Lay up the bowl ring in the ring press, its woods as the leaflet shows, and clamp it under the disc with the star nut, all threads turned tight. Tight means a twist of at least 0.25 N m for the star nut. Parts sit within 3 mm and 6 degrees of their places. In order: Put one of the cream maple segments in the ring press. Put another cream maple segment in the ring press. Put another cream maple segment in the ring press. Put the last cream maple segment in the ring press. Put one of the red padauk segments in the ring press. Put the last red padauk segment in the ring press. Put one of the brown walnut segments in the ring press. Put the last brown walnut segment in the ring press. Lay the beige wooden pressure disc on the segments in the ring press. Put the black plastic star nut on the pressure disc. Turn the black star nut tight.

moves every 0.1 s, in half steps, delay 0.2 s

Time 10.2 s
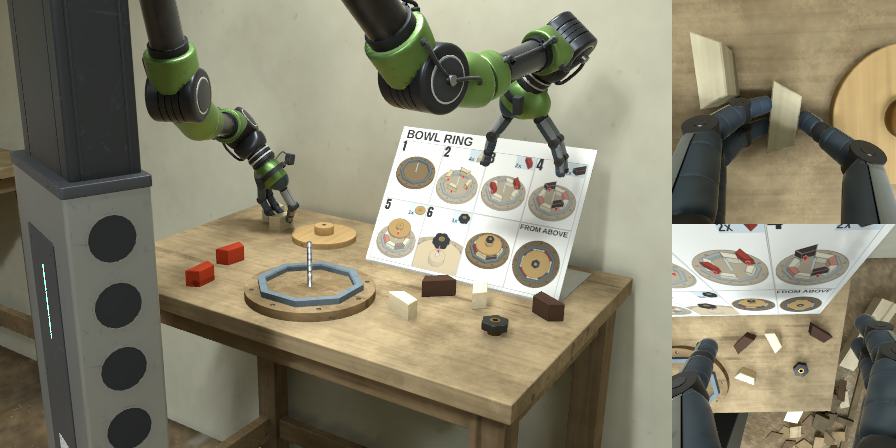C518 R584592611506599508586499448126t500427646i512571647m488571647e529543542 L467646707520593530574506433021t500520645i512481646m488481646e426562623

R447564442552476474500t500511500i500489500m500489500 L514436493
R443572439561470470500t500511500i500489500m500489500 L530440486
R442582445564468468500t500512500i500488500m500488500 L552444466500498500500
R447592452566470469500t500511500i500489500m500489500 L567442440
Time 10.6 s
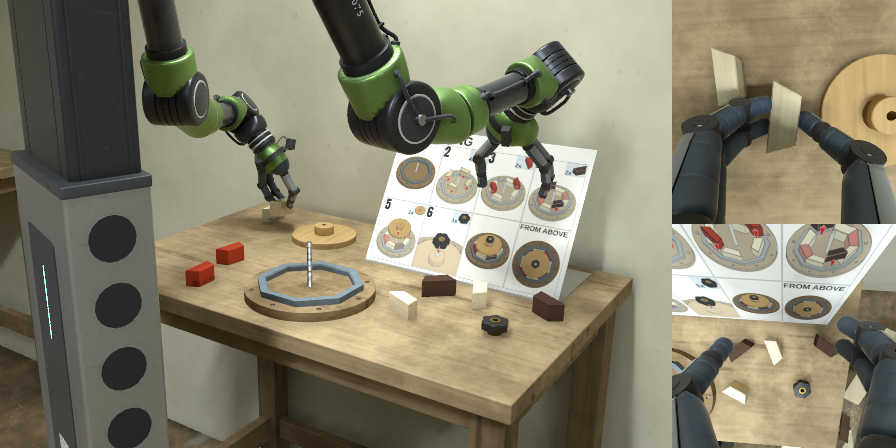C518 R579600605514595527590500455096t500442646i512556647m488556647e518555530 L468637707520593530574506433021t500520645i512481646m488481646e425563619

R452604457561476472500t500511500i500489500m500489500 L573446405500496500500
R457614459556482475500t500511500i500488500m500488500 L568452377500494498500
R463614460547488481500t500503500i500498500m500498500 L555462354500494498500
R467610463535494489500t500509498i500493499m500493499 L541470343500492498500
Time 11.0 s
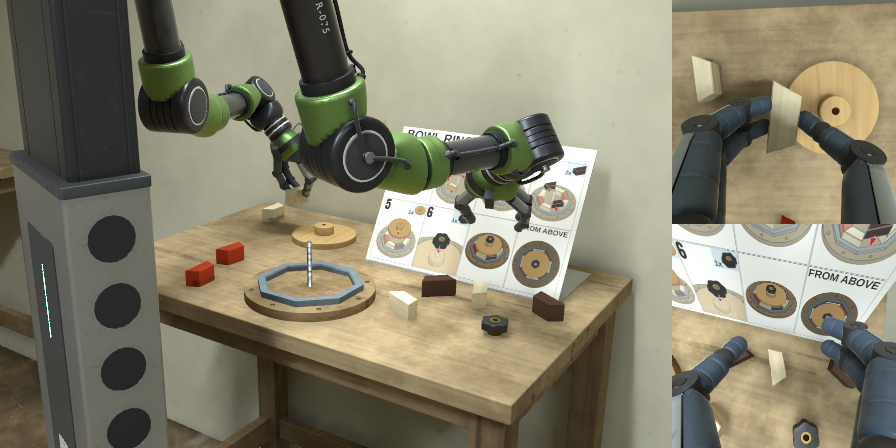C518 R569617598521573565596497472065t500458646i512541647m488541647e502564514 L479627696519593530575506434021t500520645i512481646m488481646e426565612

R473588472521498496500t500504500i500496500m500496500 L526478336
R481566482510500500500t500505500i500495500m500495500 L515484336498492500500
R490536490t500511498i500491499m500491499 L505490336498492498500
Rt500501500i500498500m500498500 L495496336500492498500
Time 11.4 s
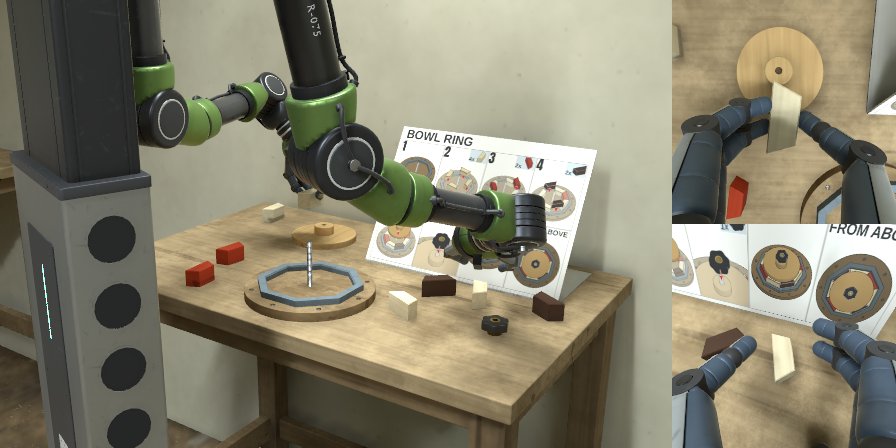C518 R565633592522558579597496475051t500466645i512534647m488534647e498565510 L486622671518593532578506437021t500520645i512481646m488482646e419567593

L485500336500492498500
R498500500 L474504339
L460508347498494500500
Ri500501500m500501500 L448514357
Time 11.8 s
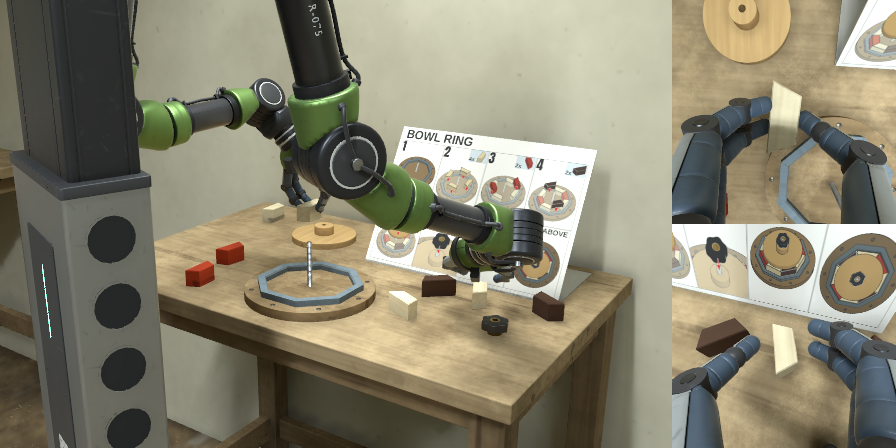C518 R564637592522557579597497475045t500468645i512530646m488530646e499565510 L486622644516593533581506441021t500520645i512481646m488482646e403564576

L439518381498496498500
L437522409
L451536443
L468550469
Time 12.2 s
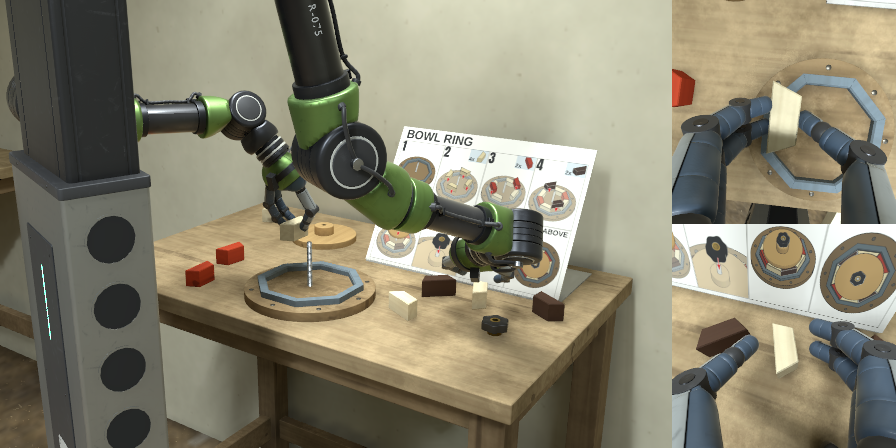C518 R564637592522557579597497475047t500467645i512531647m488531647e499565511 L478624621516593533582506444021t500520645i512481646m488482646e382556572

L486558487500500500500
L495554495
L498538500
L498520500
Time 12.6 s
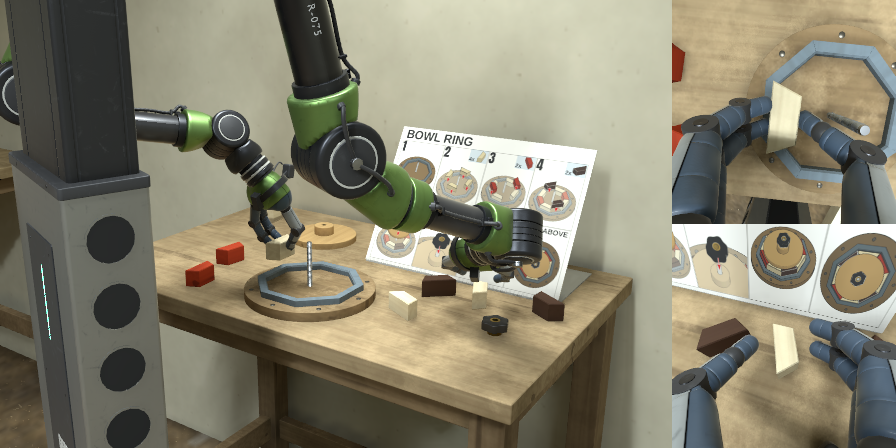C518 R564637592522557579597497475047t500467645i512531647m488531647e499565511 L472632616516593533583506444021t500520645i512481646m488482646e374552573

hold
hold
hold
hold
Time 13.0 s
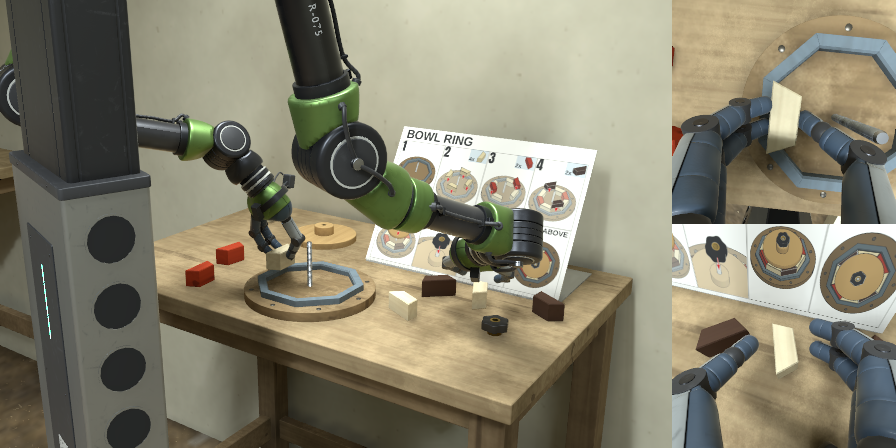C518 R564637592522557579597497475047t500467645i512531647m488531647e499565511 L472636616516593533583506444021t500520645i512481646m488482646e375553573

hold
hold
R498498498 L498500500
hold
L498500500
R498498500
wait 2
L498510500498500500500
L498520500496498499500
L498528502
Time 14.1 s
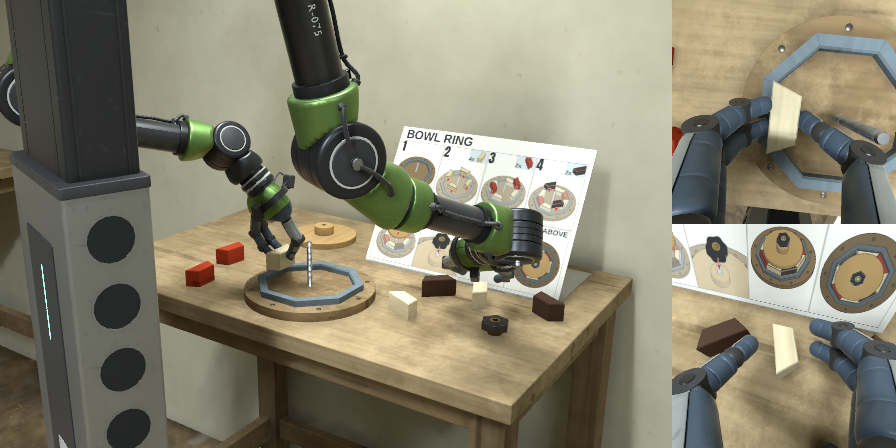C518 R564637592522557579597497475047t500467645i512531647m488531647e499565511 L472636616516593533582506444021t500520645i512481646m488482646e376553573

L498526502
L496524501498500500500
L496520499
hold
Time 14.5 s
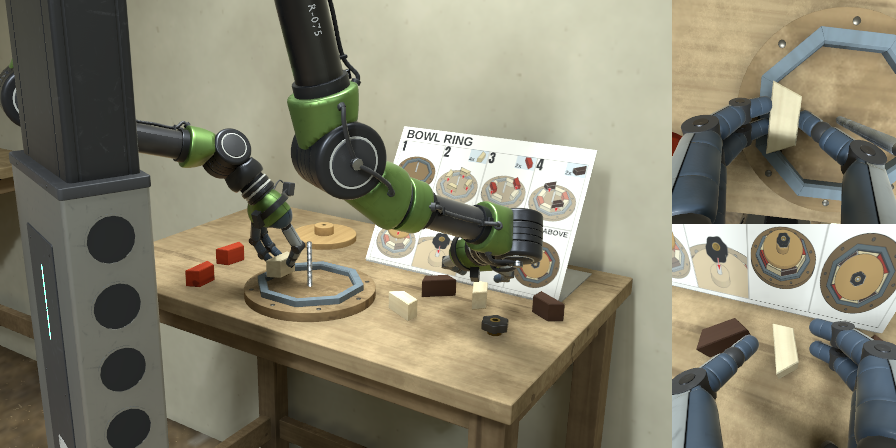C518 R564637592522557579597497475047t500467645i512531647m488531647e499565511 L472640616516594531583504444021t500520645i512481646m488482646e377554572

hold
hold
hold
R500512508 Lt500495499i500505499m500505499
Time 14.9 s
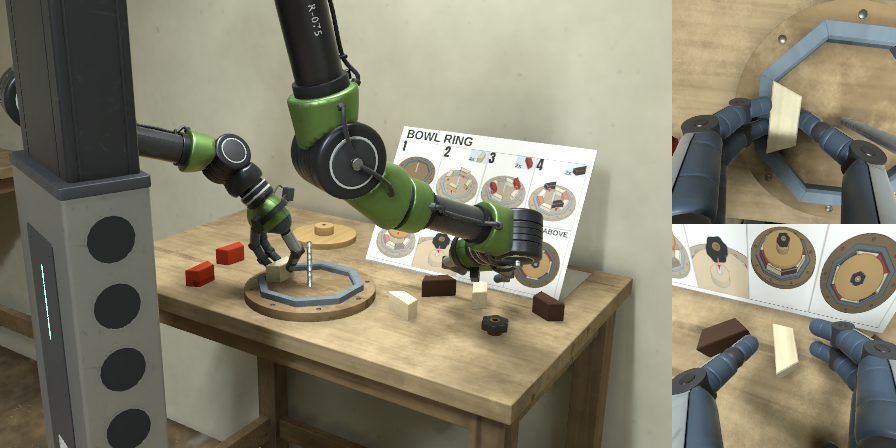C518 R564637592522557579597497475047t500467645i512531647m488531647e499565511 L472642616516594531583504444021t500520645i512482646m488482646e378554572

R504526519 Lt500499500i500501500m500501500
R507544526 Lt500501500i500498500m500498500
R505552526 Lt500502500i500497500m500497500
R505550517 Lt500503500i500496500m500496500
R500540510 Lt500505500i500495500m500495500
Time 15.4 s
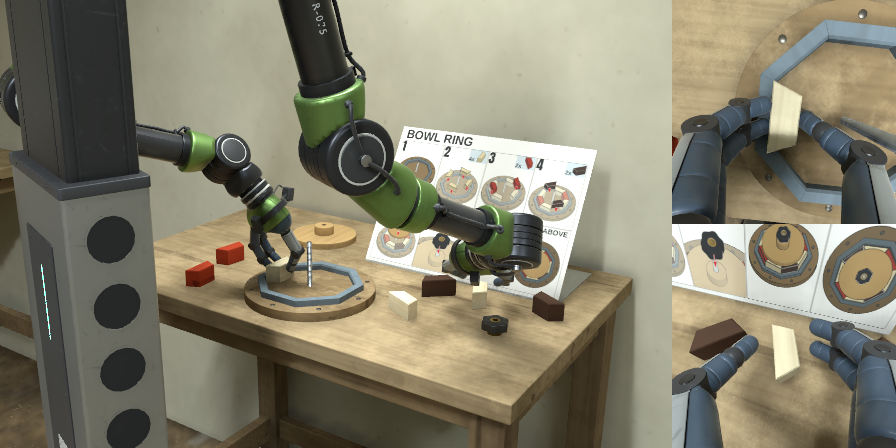C518 R564640594522557579597497475047t500467645i512531647m488531647e503564513 L472642616516594531583504444024t500521645i512481646m488480646e378554572

R499524504 L498500500
Lt500503500i500497500m500497500
R498502498
Rt500504500i500496500m500496500
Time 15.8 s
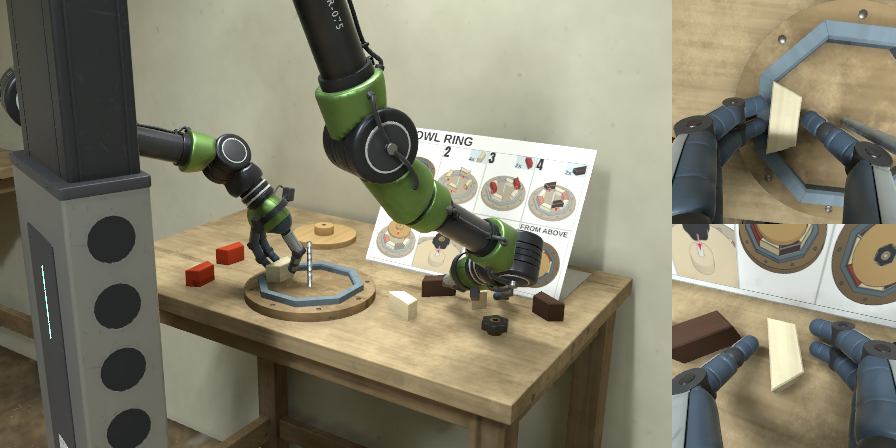C518 R565648597522557579597497475047t500467645i512531647m488531647e510561517 L472642616516594531583504444033t500526645i512476646m488476646e378554572

Rt500512500i500488500m500488500 Li500499500m500499500
Ri500488500m500488500
Rt500512500i500488500m500488500
Rt500502499i500498499m500498499
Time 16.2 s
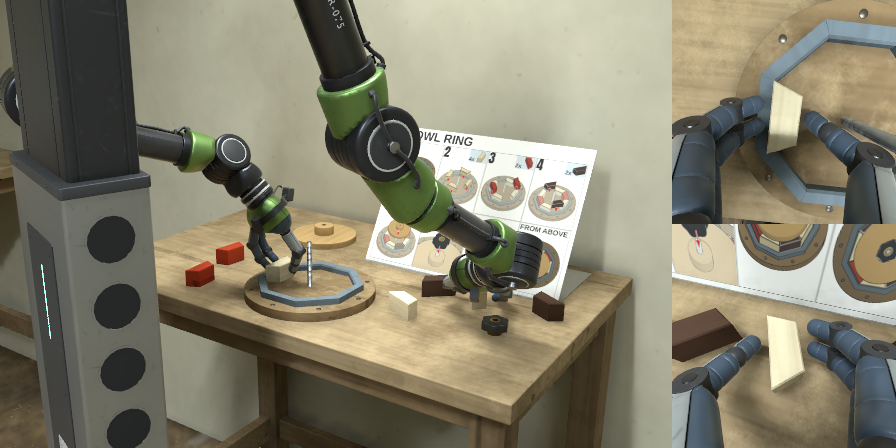C518 R565648596522557579597497475043t500470645i512529647m488529647e510561517 L472642616516594531583504444036t500527645i512474646m488474646e378554572

Rt500506498i500496498m500496498
Rt500510496i500493497m500493497
Rt500512495i500491497m500491497
Rt500511496
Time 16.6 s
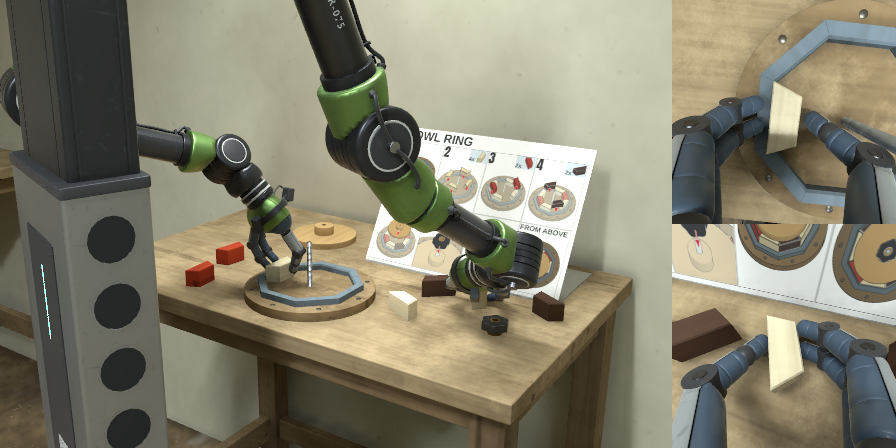C518 R565648596522557579597497475023t500479645i512520646m488520646e510561517 L472642616516594531583504444037t500527645i512474646m488474646e379554572

Ri500491497m500491497
hold
hold
R498488500 L498482498
R498476498 L498466500
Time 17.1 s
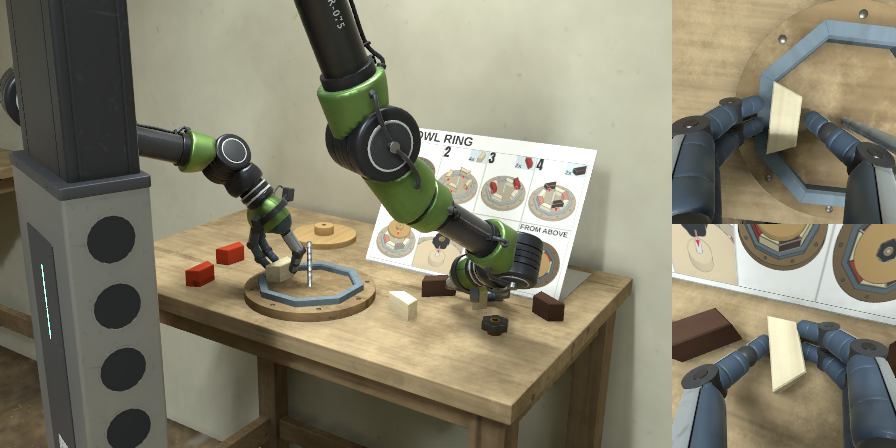C518 R565648596522557579597497475021t500481644i512519646m488519646e510561517 L472642616516594531583504444037t500527645i512474646m488474646e379554572

R494468489503500496500 L500446500500500498500
R489464475504502493500 L503438505503500495500
R473460454507502487500 L518434520513498488500
R452454437508502481500 L537436540522494482500
